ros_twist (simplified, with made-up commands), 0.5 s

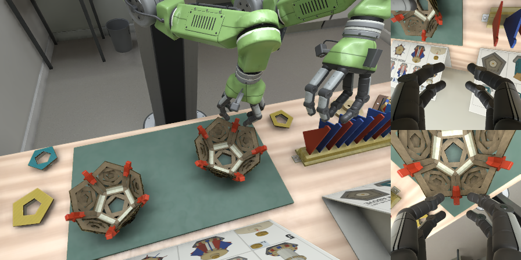R 454 216 125, -5 3 -100, -46 -89 -1, 38, tips 18 -27 146, 18 27 147, -18 27 147, -18 -27 147. L 563 371 250, 51 -18 -84, -10 96 -27, 38, tips 19 27 147, 18 -27 146, -18 -26 146, -18 26 146. Base. Camera 858 63 609, -59 4 -80, 6 100 1

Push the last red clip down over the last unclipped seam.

right_twist: {linear: {x: 0.033, y: 0.005, z: 0.187}, angular: {x: 0.18, y: -0.03, z: -0.58}}
right_gripper: {position: 0.038}
right_thumb: {thumb_x: 0.000, thumb_y: 0.000, thumb_z: 0.000}
right_index: {index_x: 0.000, index_y: 0.000, index_z: 0.000}
right_middle: {middle_x: 0.000, middle_y: 0.000, middle_z: 0.000}
right_ring: {ring_x: 0.000, ring_y: 0.000, ring_z: 0.000}
left_twist: {linear: {x: -0.001, y: 0.000, z: 0.000}, angular: {x: 0.00, y: 0.00, z: 0.00}}
left_gripper: {position: 0.038}
left_thumb: {thumb_x: 0.000, thumb_y: 0.000, thumb_z: 0.000}
left_index: {index_x: 0.000, index_y: 0.000, index_z: 0.000}
left_middle: {middle_x: 0.000, middle_y: 0.000, middle_z: 0.000}
left_ring: {ring_x: 0.000, ring_y: 0.000, ring_z: 0.000}
cmd_vel: {linear: {x: 0.000, y: 0.000}, angular: {z: 0.000}}
